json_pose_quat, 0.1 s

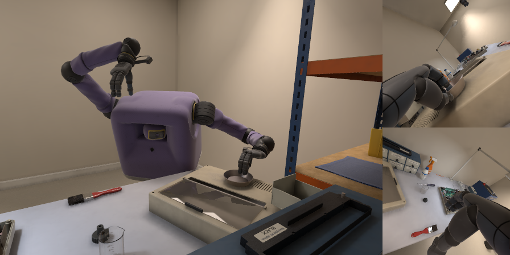R 476 8 368, 0 0 -100, 100 0 0, 83, tips 17 -11 104, 26 92 107, 7 92 107. L 414 454 86, 58 -28 -77, -70 31 -64, 0, tips 17 -34 105, 26 -47 107, 7 -47 107. Camera 1187 416 390, -96 -21 -18, -21 98 2
{"right": {"position": [0.476, 0.008, 0.368], "rotation": [0.000, -0.707, -0.707, 0.002], "gripper": 0.083, "thumb": [0.017, -0.011, 0.104], "index": [0.026, 0.092, 0.107], "middle": [0.007, 0.092, 0.107]}, "left": {"position": [0.414, 0.454, 0.086], "rotation": [0.179, -0.511, 0.788, -0.292], "gripper": 0.000, "thumb": [0.017, -0.034, 0.105], "index": [0.026, -0.047, 0.107], "middle": [0.007, -0.047, 0.107]}}

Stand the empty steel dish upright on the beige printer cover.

{"left": {"position": [0.414, 0.454, 0.087], "rotation": [0.180, -0.511, 0.788, -0.293], "gripper": 0.003, "thumb": [0.017, -0.031, 0.105], "index": [0.026, -0.051, 0.107], "middle": [0.007, -0.051, 0.107]}}
